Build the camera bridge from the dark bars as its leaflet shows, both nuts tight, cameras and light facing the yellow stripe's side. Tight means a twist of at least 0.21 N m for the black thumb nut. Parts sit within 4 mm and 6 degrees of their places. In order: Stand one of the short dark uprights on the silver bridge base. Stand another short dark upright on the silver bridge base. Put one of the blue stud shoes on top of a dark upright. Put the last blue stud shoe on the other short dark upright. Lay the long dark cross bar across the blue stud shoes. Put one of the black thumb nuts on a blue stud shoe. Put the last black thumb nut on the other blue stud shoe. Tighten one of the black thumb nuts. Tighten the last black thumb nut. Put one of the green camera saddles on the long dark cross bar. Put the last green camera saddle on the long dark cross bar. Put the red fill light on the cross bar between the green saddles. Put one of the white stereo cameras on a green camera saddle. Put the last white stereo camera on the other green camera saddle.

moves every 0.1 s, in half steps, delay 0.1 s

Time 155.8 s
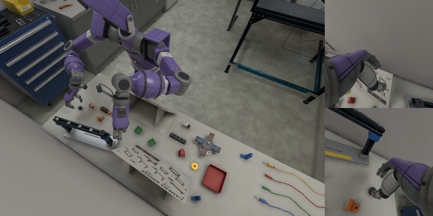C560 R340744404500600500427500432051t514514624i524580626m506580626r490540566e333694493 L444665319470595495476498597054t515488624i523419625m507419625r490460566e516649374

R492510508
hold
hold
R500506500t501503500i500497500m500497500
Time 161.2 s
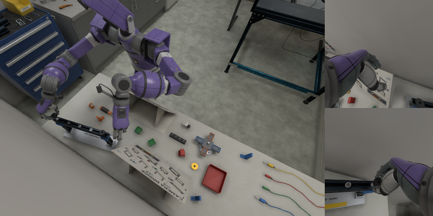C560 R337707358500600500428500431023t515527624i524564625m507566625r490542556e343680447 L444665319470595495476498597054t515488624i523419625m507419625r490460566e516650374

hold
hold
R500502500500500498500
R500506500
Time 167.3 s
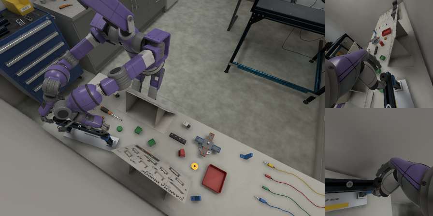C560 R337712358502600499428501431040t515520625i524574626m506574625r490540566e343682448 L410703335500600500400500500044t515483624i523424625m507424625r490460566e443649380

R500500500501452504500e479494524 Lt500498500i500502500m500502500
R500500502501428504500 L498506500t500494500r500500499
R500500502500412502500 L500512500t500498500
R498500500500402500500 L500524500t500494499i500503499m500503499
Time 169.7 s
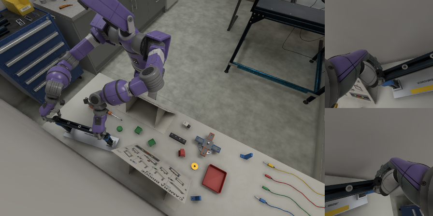C560 R337712358500600499409500458023t515528624i524566625m506567625r490542556e349680440 L411712335501600499527500596023t516472624i524434625m506433625r490459558e490638370

R500500500502594500500t502514497m499494498 L501500498502592501500t499495499i499502500r500499499
R502500500502580500500t502513497i499493498 L501500498500578502500t499493498i499503499r499498499
R502500500502560500500t503513497 L501500498500558502500t499489497i499505499m499505498
R500500502502534500500t503512497i499494498m500495498 L501500496500532502500t499488497m499506498e508506500
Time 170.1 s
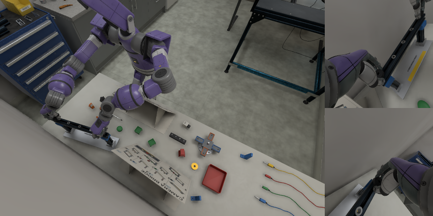C560 R337712357500600499402500520024t515527624i524566625m506566625r490543556e364674427 L411712335501600500578500562024t516473624i523434625m507433625r490458556e499641370

Rt503507498i499497499m500498499 Lt499487497i500506499
L500500500500502500500m500507498
R500500500500500500500 L500500500i499506498
Rt502510498i499495499m500496499 Lt499490497i499505498m500506498
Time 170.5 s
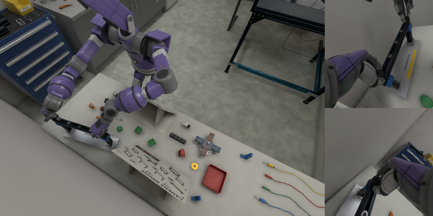C560 R337712358500600500404500529025t516527624i524566625m506567624r490543556e366672425 L411712335500600500584500554023t515472624i524434625m506433625r489457556e499641370

R502500500500498500500 L500500500500496500500t499493498i499504499m500504498
R500500500500480500500t501504500i500498500m500499500 L500500500500480500500t500497499i500501500m500502499
R500500500500458500500t500499500i500501500m500501500e449524536 L500500502502458500500t501500500i500499500m500499500
R499500502500434500500t500498500m500502500 L499500502500434500500t501501500m500499500e476502496
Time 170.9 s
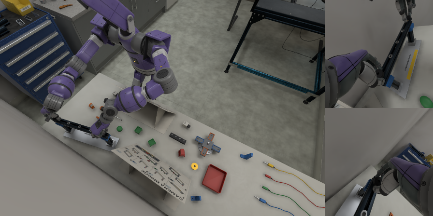C560 R337712357500600500402500519025t516527624i524567626m506567625r490543556e361675429 L411712335500600500578500563024t515473624i524434625m506432625r489457556e498640370

R499502502500414500500t499498500i500502500m500502500 L498500500500414500500t501501500i500498500m500498500
R500502502500404498500t499498500i500502500m500503500 L498500499500404500500t500502500i500497500m500498500
R500500502501404498500t499495500i500505500m500505500r500500501 L498500499500404498500t500505500i500494500m500495500r500500501e421494498
R498500500500404500500i500505500r500499505 L498500500498404499500t500507500i500493500m500495500r500501505
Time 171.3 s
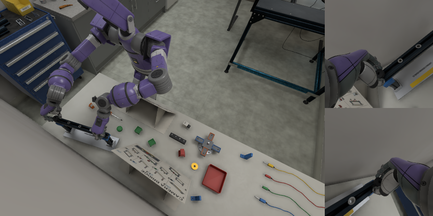C560 R337712358500600501414500449032t515523624i524570625m506571625r490543556e346681444 L411712335500600501516499599031t515476624i524430625m506429625r489457556e487640369

R498500500500404498500r500497506 L498500500500404498500t500505500i500496500e408502505
R498502500500404498500m501501501r500498507 L498502500500402498500r500501505
R498498500500404498500t500499500r500499505e472492536 L498498500500404498500r501501505
R498496500500404498500m500501500r500500504 L498500500502404500500e412516519
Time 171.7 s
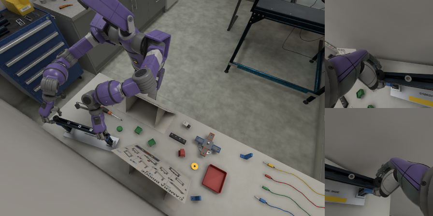C560 R337713358499600501469501405039t515520624i524574625m506574626r490540564e338681454 L411712335500600500447500584040t515481624i524426625m506425625r490459563e468642371

R498498499500404498500 L498502500502404500500r500501503
R497500497499404496500 L498502500500404498500r500501502
R497498497497406497500t500502500i500497500m500498500 L498502500500408498500t500498500i500502500m500502500e419540531
R498500499498420499500t500505500i500495500m500496500 L500500500500422500500t500495500i500505500m500505500
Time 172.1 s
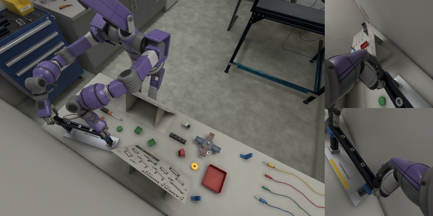C560 R336712358500600501531501405039t515520624i524574625m506574625r490540566e340677449 L410712335500600500407500536040t515481624i524426625m506425625r490460566e450649376

R500498498498438500500i500495500m500496500 L500498500500440500500m500505500
R502500500500464500500t500504500i500495500m500496500 L502502500500466500500t500496500i500504500m500505500
Rt500504500i500496500m500496500 Lt500497500i500504500m500505500
R499500502500518502500t500502500i500498500m500499500 L500500498500518500500t500497500
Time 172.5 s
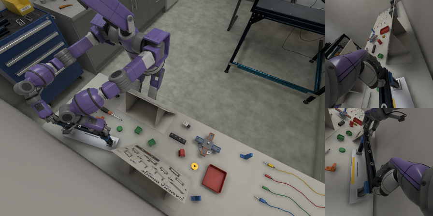C560 R336712358501600500565499424028t515525624i524567626m506569625r490540566e345672441 L410712335500600500400500499028t515475624i524432625m506432625r490460566e443654380

R500500500500544502500t501515496i499492498m500494498r500500499 L500498500500544500500t500497500m500500499
R500502502500570500500t503527491i498486496m500489496r500500497 L500498500500568500500t500494499i499503500m500503499r500500499
R500500502500588500500t503526490i498486495m500488495 L500500500500586500500t501484496i499508498m500508497r500500497e569452472
R502500501500596500500t504523493i498485496m500489496r500500497 L500500502500596500500t502477492i498512496m500512496
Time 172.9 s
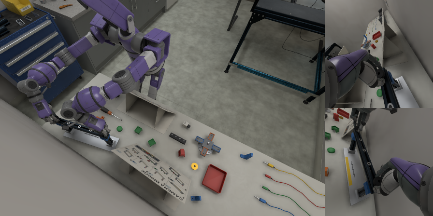C560 R336712358500600500530501405022t514529623i524566625m506567624r490540564e339678453 L410712335500600500407500537025t516473624i524433626m506434625r490460566e454647374

R502500500500596498500t504519494i498487496r500500497 L502500501500596500500t501480493m500510496r500500497
R501500498500596498500t504517495i498489497m500491497 L502500500500596502500t501481494i499511497m500510496r500500497e582464483
R501500498500598500500t503513497i498492498m500495499r500500497 L500500500500596502500t500483495i499510497m500510497r500500497
R502500500500596500500t503509498i498494499m500497500 L500500502500594500500t500484496i499509498r500500497
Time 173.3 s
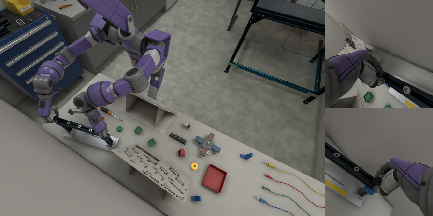C560 R337712358500600500453501412023t514528624i525565625m507566625r490540560e339680453 L410712335500600500463500593022t516472624i524434625m506435625r490460561e472639370

R501500498500598500500t503507499i498495499m500498500r500501497 L500500502500596500500t500486496i498508498m500508498r500499497e589492492
R501500498500596500500t503505499i499496499m500498499e546490437 L502500500502596501500t500488497i499507499m500507498
R501502498500596502500t503504499i499497499m500499499r500502499 L502500500502594501500t499490498i499505499m500505499r500499498
R500502498502598501500t503503499r500501501 L502500500500596500500t499492498i499504499r500499498
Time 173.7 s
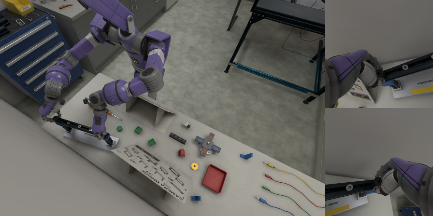C560 R337712358501600499410500456024t515527624i524566626m506566625r490541557e348679441 L411712335501600500525500597023t516473624i524434625m506435625r490459558e490639369

R501500498502596500500i499498499m499500500r500500502 L502502500500594500500t499494499i499503499m500503499e559510503
R502500500502582500500t502507499i499496499m500499500r500499502 L501502498500580502500t499496499i500502499r500499499
R502500501502562500500t502512498i499495499m500496499r500500501 L501500498502560501500t499497499m500502499r500499501
R500500502502536500500t502514496i499493498m500494498r500501499 L500500498502534501500r500500502
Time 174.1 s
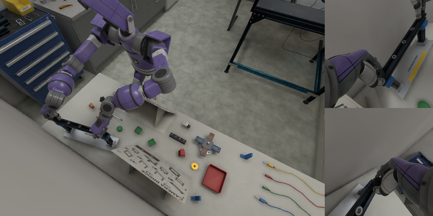C560 R337712358501600499403501524024t515527624i524565625m506567625r490541559e363673427 L411712335500600500581500559024t516474624i524434625m506435625r490458556e499641370

Rt502511497i499494498m500495498r500501498 Lt499494499m500503499r500501503
R500500500500502502500t502507498i499495499m500497499r500501498 L500500500500502500500t499490498i499504499m500504498r500500501
Rt501506499i499496499r500501498 Lt499487497i499505499m500506498r500499499
Lt500488497r500499498
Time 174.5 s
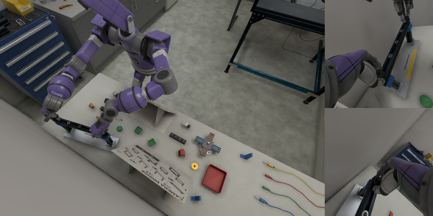C560 R337712358500600500404500529024t516527624i524565625m506567625r490543557e366672425 L411712335500600500584500554024t515473624i524434625m506435625r490458559e500642370

R500500500500498500500t501506499i500497499m500498499 L500500500500496500500t500491498i499504499m500505499
R500500500500480500500t501502500i500499500m500499500 L500500500500480500500t500497499i500502499m500502499r500501500
R500500502500458500500t500500499i500501500m500501500r500500501e451520535 L500500502500458500500t500501500i500499500m500499500r500501501
R499500502500432500500t500499500i500501500 L499500502500434500500t500501500m500499500e474498496
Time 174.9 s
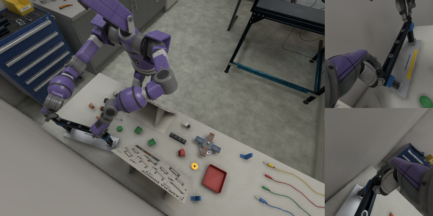C560 R337712358499600500401499515026t516526624i524566626m506567625r490543556e361675429 L411712335500600500574500567025t515474624i524434625m506434625r490458557e498641370

R499502502501414498500t499498500i500502500m500502500 L498500500500414500500t501502500i500498500m500498500r500500501
R499502502501406498500t499498500i500503500m500503500 L498502500500404500500t501502500i500497500m500498500
R499498502500404498500t499495500i500506500m500505500r500499501 L496498499500402500500t501505500i500494500m500494500r500500501
R499500502500404498500t499495500i500506500r500498504e444504570 L498500500500404498500t500505500i500494500m500494500r500501504e412496502
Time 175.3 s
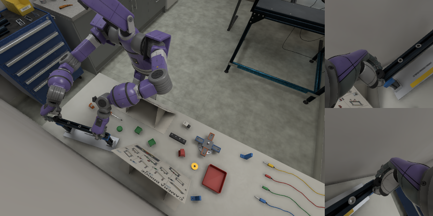C560 R337712358500600500410500457030t516524624i524569625m506570625r490543557e346680444 L411712335499600500525500597030t515476624i524431625m506431625r490458558e487641369

R500500500500404498500m500503500r500498506 L498500500500404498500r500501505
R500500500500402498500t500498500r500498506 L498500500500402498500r500501505
R498502500500402498500r500499504 L498504500501402498500i499499500r500501504e405514514
R496498499498404499500r500500503 L498502500501404498500e410510521
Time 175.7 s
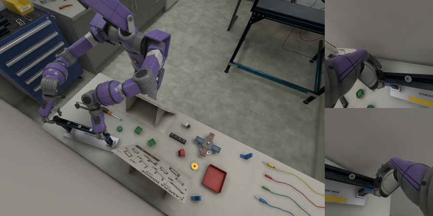C560 R337713358500600501461501408039t515520624i524574626m506574625r490540564e338680454 L410712335499600500455500589039t515481624i524426625m506426625r490459564e468643371

R496498499498404499500 L500500500500404498500
R498498499500404498500r500500501 L500500500500404498500
R497496497500404498500t500502500i500497500m500498500 L498500500500404500500t500498500i500501500m500503500
R499500496500420498500t500505500i500494500m500496500 L500502500500422500500t500495500i500504500m500505500
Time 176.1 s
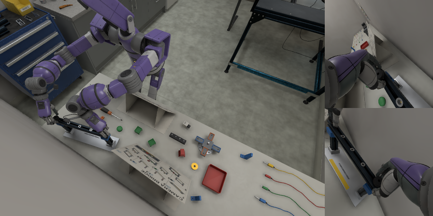C560 R336713358500600501531501405040t515519624i524574626m506574625r490540566e340676449 L410712335500600500407500536040t515481624i523426625m506426625r490460566e451650376

R500500498498438500500 L500502500502440500500m500505500
R500498502498466500500t500504500i500495500m500496500 L500500500500466500500t500496500i500504500m500505500
R500498502t500504500m500496500 L500500500t500497500i500504500m500501499
R498500500502518501500t500502500m501500500 L500500500500520500500t500497500i500504500
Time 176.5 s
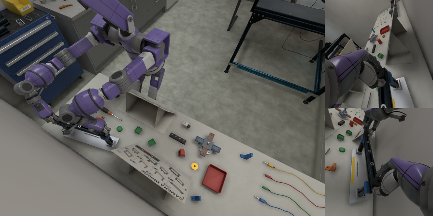C560 R336712358500600500564499423029t515525624i524568626m506569625r490540566e345672442 L410712335500600500400500499030t515476624i523430625m507431626r490460566e443655380

R500500500502544501500t501511497i499493498m500496498r500500498 L500500500500546500500t500498500i501500500m500503499e542468477
R500502502500568500500t501514496i499492498m500495498r500500497 L502498500500568500500t501487497i500505499m499509498r500499498
R500500502498586500500t502514496i499491497r500500497 L500500502500584500500t502475492i499511497m499515496r500500497
R502500501498594500500t503514496i498490497m500495499r500500497 L500500502500594500500t502471489i498514496m499516494r500500497e574454475
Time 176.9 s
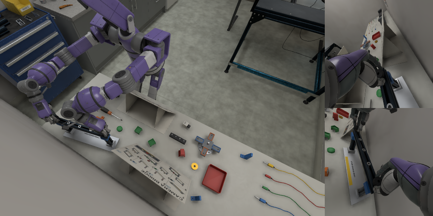C560 R336713358500600501531501405023t514528623i524567625m506566624r490540564e339678453 L410713335500600500407500537024t516472624i524433625m506433625r490459565e455648374

R504500499500596498500t503516495i498489497m500494498r500500497 L500500500500596500500t501475490i498511496m500514494r500500497
R501500498500598498500t504517495i498489497r500500497e500500498 L502500501500598500500t500478492i498511497m500514495r500500497
R501500498500596500500r500500497 L502500501500594502500t499482494i499509498m500512496r500500497
R501500498500596500500r500501497 L502500500502594501500t499484495i499507498m500511496r500500497e586480490
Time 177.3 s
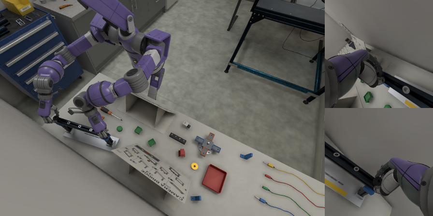C560 R337713358500600500453500412023t514528624i524566625m506565624r490540560e338679453 L410713335500600500464501593022t517471624i523434625m506434625r490460560e472641370

R501500498500598500500t504516495i498490497 L502500500502594500500t499487496i499506498m500509497r500499497
R501500498500596500500t504515495m499496498r500501498 L502500500500594500500t498490498i499504499m500507498
R501500498500596500500t504514496r500501498 L502500500500596502500t498492498i500503499r500499498e584506499
R501500498502596501500m500496499 L502500500500594502500t498491498r500499499
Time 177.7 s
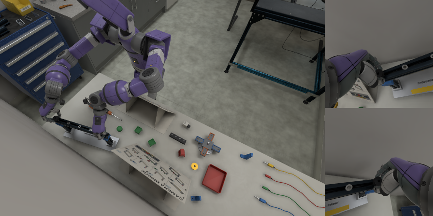C560 R337713358501600499406500465023t514528623i524567625m506565623r490542557e348678441 L411713335501600500535500594023t516473624i523434625m506434625r490459557e490640369

R502500500502596501500t504516496r500501499 L501502498500592502500m500506498
R502500500502582500500t504517495i499489497m500495499 L501502498502580501500t498490498r500499499e542512504
R502500500502560500500t504518495i498487497m500493498 L503500495502558501500
R500500502502536500500 L501500496500534500500t498489497m500507497
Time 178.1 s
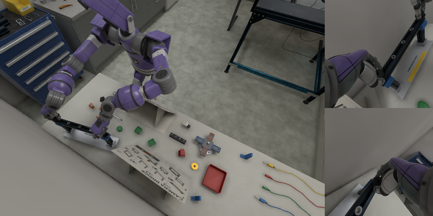C560 R337713357500600499402501520023t515528623i524567625m506565624r490543556e363673427 L411712335500600500579500562023t516473624i524434625m506434625r490458556e499642370

Rt504517496i498488497 Lt498490498m500507498
Rt503511498i499492498m500498500 Lt498491498
Rt503508498i499494498m500499500 Li499502500
R502500500500498500500t502506499i499495499m500499500 L500500498500496502500t499493498m500505498
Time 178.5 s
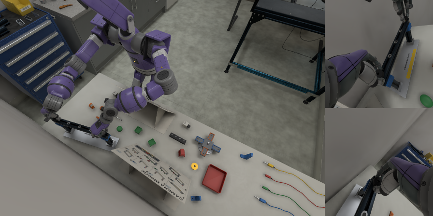C560 R337712358500600500404500530023t515527624i524566626m506565624r490543556e365672426 L411712335500600499584500554024t515473624i524434625m506434626r490457556e500643370

R500500500500480500500t501502500i500498500m500499500 L500502500500480500500t500497499i500501500m500502499
R500502500500458500500t499500500i500499500m500500499e451520535 L500502500500458500500t500501500i501500500m500499500
R498502500500434500500t499499500i500501500m500501500 L499502502502432500500i500498500m500499500e474498496
R500502500500414500500t499499500m500502500 L498500500500414500500t501502500i500497500m500498500
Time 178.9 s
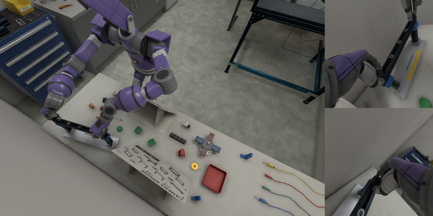C560 R337712358500600500400500508025t516526625i524567626m506565624r490543556e356675432 L411713335500600500570500571026t514474624i524434625m506432626r490457556e497642370

R500502502500404500500t500498500i500502500m500503500 L498500499500404500500t501502500i500497500m500498500
R500500502500404498500t500495499i500506499m500506500r500500501 L498498500500404500500t500505500i500495500m500495500r500500501
R499500502501406498500t500493499i500507499m500508500r500499505e445504566 L498500500500404498500t500505500i500495500m500494500r500501505e416496501
R498498500500404498500t500495500i500504500m500505501r500497506 L498500500500404498500m500496500r500503506
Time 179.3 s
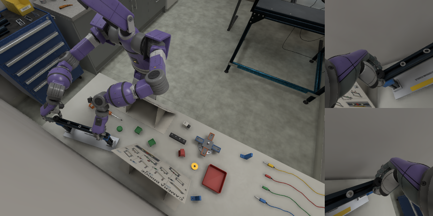C560 R337713358500600500419500442034t515522624i524572626m506570624r490543556e342679447 L411712335499600501508499600034t515478624i524429625m506429626r490457556e483642369

R498498500500402498500i500501500r500498507 L498500500500402498500r500502507
R498500500500406498500t500500501r500499505 L498502500500404498500r500501505e406514514
R496500499500404498500t500501500r500500504 L498502500501402498500r500500504e408510521
R495498497500404498500 L498500500501404498500
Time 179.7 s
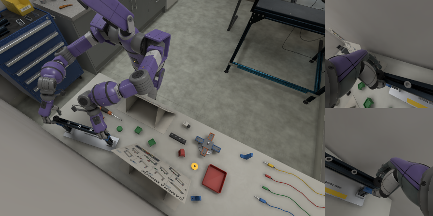C560 R337713359499600501478501403040t515519625i524574625m506574625r490540564e337678455 L410712335499600500440500580039t515480624i524426625m506426626r490460564e464644371

R495498497500404498500 L498502500500404498500i500499500
R497498497500406498500t500502500i500498500m500498500 L498500500500406500500t500498500i500501500m500503499
R500498498500418498500t500505500i500495500m500495500 L500500500500420500500t500495500i500504500m500506499
R502500500498440499500 L500502498500442500500m500505500
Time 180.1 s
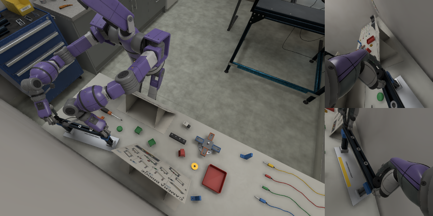C560 R336713358500600501552501414036t515521624i524572625m506572625r490540566e342674446 L410712335500600500401500515035t515478624i524428625m506429625r490460566e448653377

R502500500498464500500t500504500i500495500m500495500 L500502500500466500500t500496500i500504500m500504500
Rt500504500i500496500m500496500 Lt500496500i500504500m501500500
R498500500502518501500 L500498500500518498500i500504500
R498500500502544501500t500508498i499496499m500497499r500500499 L500500500500544498500t500493499i499502500m500504499e540468479
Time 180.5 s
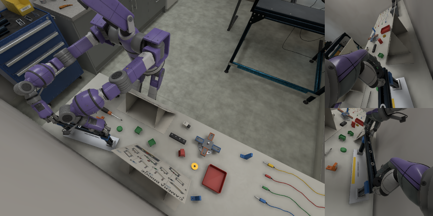C560 R336713358500600500563500423027t515525624i524567625m506567625r490540566e344673443 L410713335500600500400500501028t515474624i524432625m506431625r490460566e444655379

R500500502500568500500t502518495i499491498m500492497r500500497 L500498500500568500500t501483495i499507498m499510497r500500497
R500500502498588500500t503525492i498487496m500489495 L502500501500586502500t502475491i498512496m499513495
R502500501498596500500t503521493i498488496m500490496r500500497e473510546 L502498500500596502500t501479492i499511497m500511496r500500497
R504500499500596498500t503519494r500500497 L502498500500596500500t500479493i499511497m500512496r500500497
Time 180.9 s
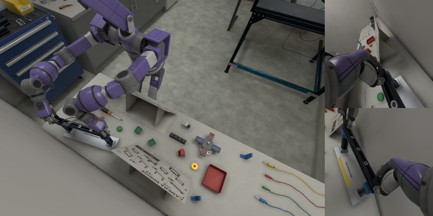C560 R336713358499600501513501401022t514529624i524567625m506565624r490540563e337677455 L410713335500600500415500553022t516470624i523433625m506433625r490460563e459646373

R504500499500596498500t503517495i498489497m499492497 L500498502500594500500t500481493e578466484
R502500500498598499500t503515496i499490498m499493498r500500497 L500500502500596500500t500482494i498510497r500500497
R503500497498598500500t504514496i499492498 L502500501500596500500t499484495i498508498m500509497r500499497e588480490
R503500497500598500500t503512497i499493498m500495498r500501497 L502500500502596501500t499486496i499507499m500508498
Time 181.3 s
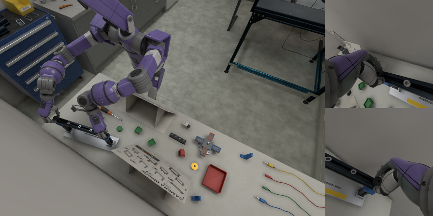C560 R337713358500600500445500416023t514528624i524566625m506565625r490540560e339678451 L410713335501600499472501596022t516471624i524434625m506433625r490460560e477640370

R501500498502598500500t503510498m500496499 L502500500502596501500t498487497i499506499r500499498e586496497
R501500498502598500500t503509498i499494499r500501498 L502500500500596502500t498488497m500507498r500499498
R501500498502598501500t503508498m500497499r500501499 L502500500500596502500t498490497i499505498m501506498
R501500498502596501500i499495499 L501500498500594500500t498492498i500503499m501505499r500499499e561508505
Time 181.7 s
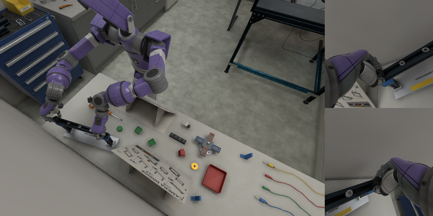C560 R337713358501600499404500474024t515527624i524566626m506565625r490541557e351677437 L411713336501600500543500590023t516472624i523434625m506433625r490458557e494641369

R502500500502582500500t502507499r500501499 L501500498502578500500t498493498m501504498r500499499
R502500501502564500500m500498500 L501500496502562501500t498492498
R502500501502536500500r500501500 L501500496500534502500
Rt502506499i499496499m501499500 L500500498500512502500t499490497m500505498
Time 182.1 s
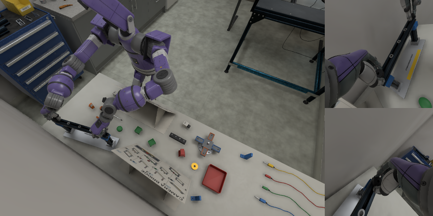C560 R337713358500600500404500529024t515527624i524566626m506565625r490543556e365672426 L411713335500600499584500555024t515472624i524434625m507433625r490457556e500643370

Rt502504499i499497499r500499502 L500500500t498493498m500505499
Rr500499503 Lt499492498
Rt502503499i500497499m500499499r500499503 Lt499491498
Rt502504499 Lm499506498
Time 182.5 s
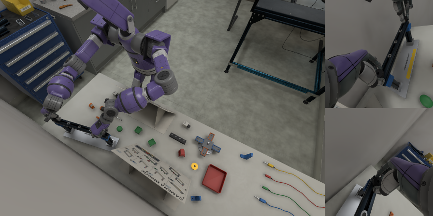C560 R337713358500600500404500529025t515526624i524567625m507566625r490542559e365671426 L411713335500600500584500554024t515472624i524434625m507433625r490457556e500643370

Rt502505499
R502500500t502508498i499495499m500497499
Rt502510498i499494499m500496499r500500498
hold
Rr500501498
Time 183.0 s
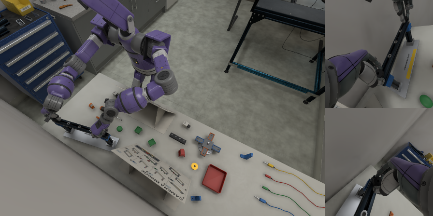C560 R337713358500600500404500529024t516527624i524567626m506565625r490542558e365671426 L411713335500600500584500554024t515472624i524434625m506433625r490457556e500643370

Rt501508498r500501498
R500500500500492500500t501505499i499497499m500498499r500500499 L500500500500490500500t499496499i500502500m500503499
R500500500500470500500t500501500i500499500m500499500r500499501e461512526 L500500500500468500500t500499500i500501500m500501500
R500500502500446500500t500499500i500501500m500501500 L498500500500446500500t500501500i500499500m500499500e483496498
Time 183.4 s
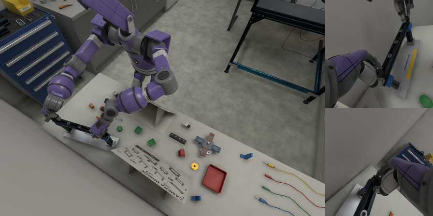C560 R337713357500600500403500524024t516527624i524567626m506566625r490542557e362673428 L411713335500600500580500559024t514473624i524434625m506433625r490457556e499642370

R499502502500422500500t500498500i500502500m500502500 L498500500500424498500t501501500i500498500m500498500
R499502502500408500500t500498500i500502500m500503500 L498500500500408500500t501502500i500497500m500498500
R499502502500406498500t500497500i500502500m500503500 L498500500500404500500t501502500i500497500m500497500
R500500500500404498500t499494500i500506500m500507500r500499503 L498500500500402500500t500505500i500495500m500495500r500501503
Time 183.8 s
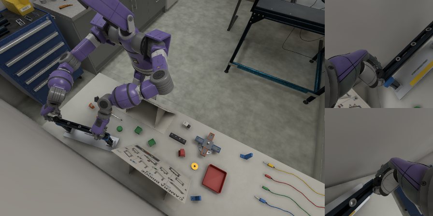C560 R337713358499600500406500465029t516525624i524569626m506568625r490542558e346678442 L411713335500600501534500594029t515475624i524431625m506430625r490457556e490642369

R498500500500404498500m500506500r500499505e448502563 L498500500500402498500t500505500r500501505e410500503
R498500500500404498500i500503499r500499506 L498500500500404498500r500501506
R498498500500406498500t500499500 L498500500500404498500i499499500r500501506e408510511
R496498501500404498500r500500503 L498502500501402498500t500501500r500501505e406510518
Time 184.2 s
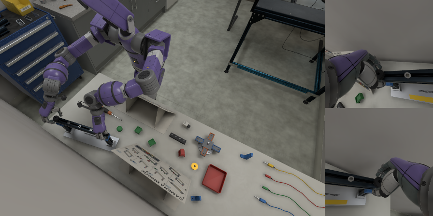C560 R337713358500600501453501412040t515519624i524574625m506574625r490540564e338678454 L411713335499600500463500593038t515480624i524427625m506426625r490458561e471644370

R496498499500404498500 L498500500501404498500i500499500
R496500499500404498500 L498500500500404498500
R497498497500406498500 L498500500500406500500
R498498499500412498500t500505500i500496500m500495500 L500502500500412500500t500495500i500505500m500505500r500500501
